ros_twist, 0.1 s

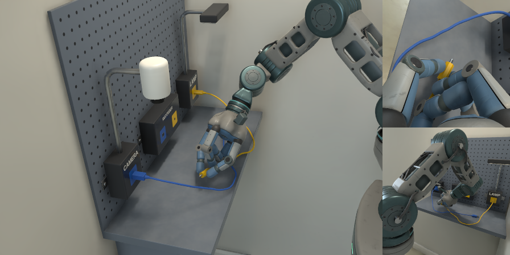R 537 -34 869, 24 73 -64, 94 -33 -2, 11, tips 0 -15 158, -14 0 131, 0 15 161, 23 0 97. Base. Camera 208 717 1464, 38 -78 -50, -91 -40 -7

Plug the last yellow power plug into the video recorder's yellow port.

twist: {linear: {x: 0.045, y: -0.073, z: 0.033}, angular: {x: -0.04, y: 0.04, z: -0.70}}
gripper: {position: 0.000}
thumb: {thumb_x: 0.000, thumb_y: 0.000, thumb_z: 0.000}
index: {index_x: 0.000, index_y: 0.000, index_z: 0.000}
middle: {middle_x: 0.000, middle_y: 0.000, middle_z: 0.000}
ring: {ring_x: 0.000, ring_y: 0.000, ring_z: 0.000}
cmd_vel: {linear: {x: 0.000, y: 0.000}, angular: {z: 0.00}}
